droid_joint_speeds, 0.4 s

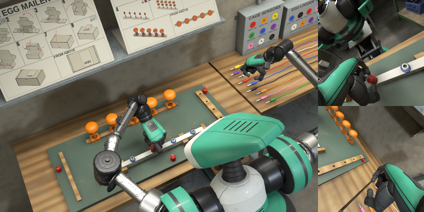R joints 117 84 -71 99 102 -80 -8, 531 -397 183, 1 1 -100, 90 43 1, 10, tips 17 30 106, 18 65 108, 6 44 74, -10 40 66, -21 39 60. L joints 120 29 -99 78 133 -108 -117, 501 111 63, 1 0 -100, 99 17 1, 18, tips 20 -24 106, 17 -70 108, 6 -44 69, -10 -41 60, -22 -40 54. Torso joints 110. Base. Camera -423 447 1306, 65 -27 -71, -46 -88 -9

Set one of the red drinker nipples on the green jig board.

[0.00, 0.00, 0.00, 0.00, 0.00, 0.00, 0.00, 0.90, 0.000, 0.000, 0.000, 0.000, 0.000, 0.000, 0.000, 0.000, 0.000, 0.000, 0.000, 0.000, 0.000, 0.000, 0.000, 0.07, 0.00, 0.08, -0.02, 0.07, -0.09, 0.11, 0.82, -0.003, 0.000, -0.001, 0.001, 0.002, -0.002, 0.000, 0.003, 0.009, 0.000, 0.002, 0.012, 0.003, 0.002, 0.006, 0.000, 0.000, 0.000, 0.000]
